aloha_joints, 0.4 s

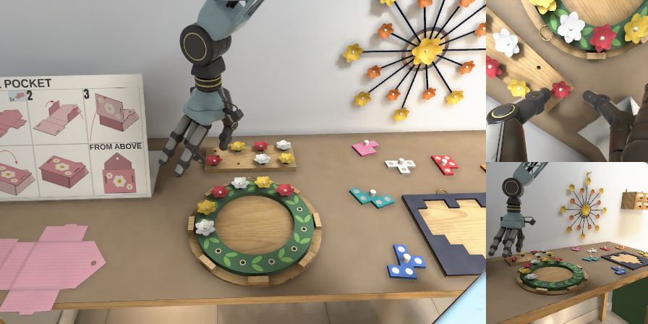R joints 8 51 24 95 -26 39 -71, 760 120 80, 0 4 -100, -17 98 4, 54, tips 0 -39 176, 30 124 157, 0 38 178, -30 125 157. Torso joints 500. Camera 162 425 593, 64 -43 -64, -56 -83 -1
[0.135, 0.885, 0.414, 1.665, -0.452, 0.686, -1.245, 0.35, 0.000, -0.039, 0.176, 0.030, 0.124, 0.157, 0.000, 0.038, 0.178, -0.030, 0.125, 0.157, 0.500]

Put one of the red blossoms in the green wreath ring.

[0.139, 0.912, 0.404, 1.639, -0.461, 0.678, -1.255, 0.36, 0.000, -0.039, 0.176, 0.030, 0.124, 0.157, 0.000, 0.038, 0.178, -0.030, 0.125, 0.157, 0.500]
